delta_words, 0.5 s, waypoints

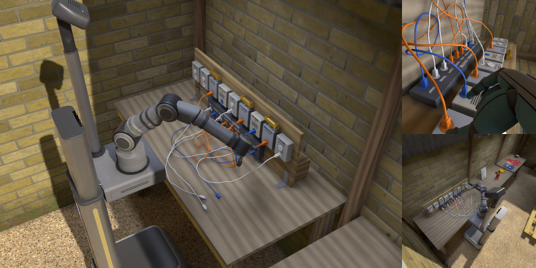R 211 1098 1275, 67 64 38, -50 0 87, 33, tips 12 8 105, 13 71 106, 5 36 62. Base. Camera 1318, -1 63 78, 100 1 0

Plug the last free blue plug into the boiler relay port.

R left 1 up 1 away 2 tipaway 0 close 1t500499500i500500500m500500500 B468617499
